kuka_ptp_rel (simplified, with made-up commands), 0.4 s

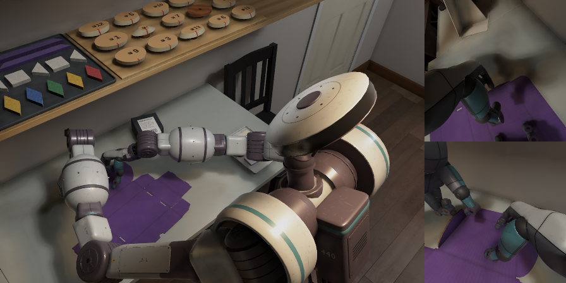R joints 69 20 -61 82 36 -51 59, 814 106 822, -3 46 -89, 100 8 1, 43, tips 25 14 153, 23 101 155, 8 54 91. L joints 71 25 -44 76 35 -110 121, 820 219 858, 4 -37 -93, 5 -93 37, 26, tips 24 -24 134, 25 -86 134, 8 -54 93. Torso joints 492. Base. Camera -151 662 2087, 45 -56 -69, -73 -67 7

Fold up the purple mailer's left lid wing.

R: PTP_REL {A1 0.00, A2 -0.02, A3 -0.01, A4 -0.05, A5 0.01, A6 0.01, A7 -0.01}
R: GRIP(49.4)
L: PTP_REL {A1 0.01, A2 -0.37, A3 0.12, A4 -0.05, A5 0.47, A6 0.06, A7 0.17}
L: GRIP(28.9)
L: SET_index({index_x -0.6, index_y -5.8, index_z 1.1})
